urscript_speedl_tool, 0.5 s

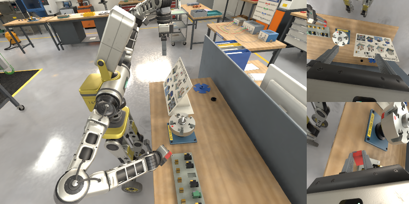R 1 747 397, 29 75 60, 69 -59 41, 25. L 35 295 736, 0 100 0, 4 0 100, 110. Base. Camera 1688, -5 67 74, 100 7 0

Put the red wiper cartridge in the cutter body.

speedl(in_tool([-0.008, -0.009, -0.024, -0.31, 0.58, 1.13]), a=5) # right
rq_move(255) # right
speedl(in_tool([0.000, 0.000, 0.000, 0.00, 0.00, 0.00]), a=5) # left
rq_move(0) # left
set_base([0.000, 0.000, 0.000])
